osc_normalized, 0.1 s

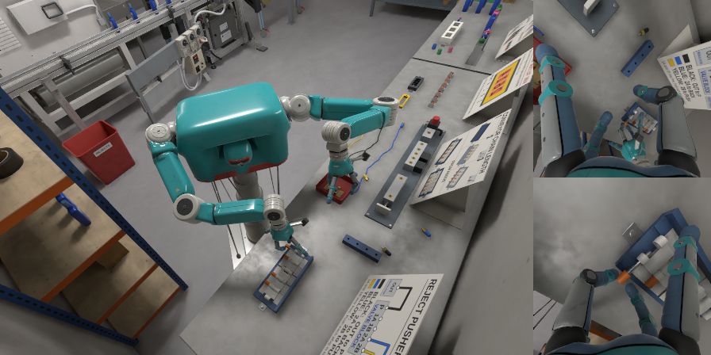R 455 93 34, 15 10 -98, 63 -78 1, 18, tips 0 -16 123, 90 0 114, 0 15 123, -96 0 109. L 395 326 202, 40 5 -92, 70 63 34, 46, tips 0 29 123, 94 0 110, 0 -30 123, -96 0 108. Camera 926 14 995, -64 7 -76, 22 97 -11

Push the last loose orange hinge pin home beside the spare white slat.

[0.000, 0.000, -0.015, 0.000, 0.000, 0.000, 0.72, 0.000, 0.000, 0.000, 0.000, 0.000, 0.000, 0.000, 0.000, 0.000, 0.000, 0.000, 0.000, 0.000, 0.000, 0.000, 0.000, 0.000, 0.000, 0.27, 0.000, 0.000, 0.000, 0.000, 0.000, 0.000, 0.000, 0.000, 0.000, 0.000, 0.000, 0.000]
